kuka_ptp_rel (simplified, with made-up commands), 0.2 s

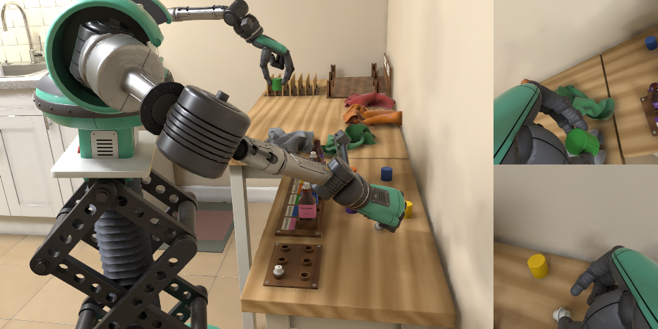R joints 72 61 -101 102 16 -20 121, 538 -166 46, 15 63 -76, 97 -25 -2, 15, tips 15 27 124, 15 69 126, 6 44 74, -10 40 66, -21 39 60. L joints 76 101 -67 136 72 -60 42, 406 329 250, 0 -1 -100, -100 0 0, 22, tips 16 -26 124, 24 -63 126, 7 -64 125, -10 -42 58, -22 -41 52. Torso joints 264. Camera 199 -1050 524, 7 93 -35, 99 -10 -7

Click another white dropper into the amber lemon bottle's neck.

R: GRIP(14.7)
L: PTP_REL {A1 0.01, A2 0.06, A3 0.03, A4 -0.16, A5 0.33, A6 -0.07, A7 -0.25}
L: GRIP(7.2)
